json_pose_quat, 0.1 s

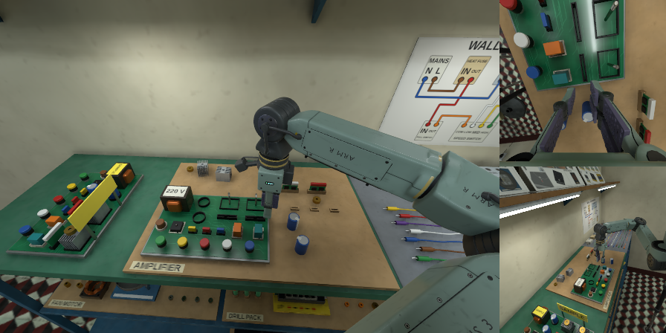R 601 -19 94, -1 1 -100, 99 -15 -1, 25. Base. Head 4 38. Camera 242 6 506, 79 5 -62, 7 -100 0
{"arm": {"position": [0.601, -0.019, 0.094], "rotation": [0.005, -0.759, -0.651, -0.001], "gripper": 0.025}, "base": [0.000, 0.000, 0.000], "head": [0.068, 0.663]}

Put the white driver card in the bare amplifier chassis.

{"arm": {"position": [0.659, -0.050, 0.093], "rotation": [-0.002, -0.739, -0.674, -0.001]}}
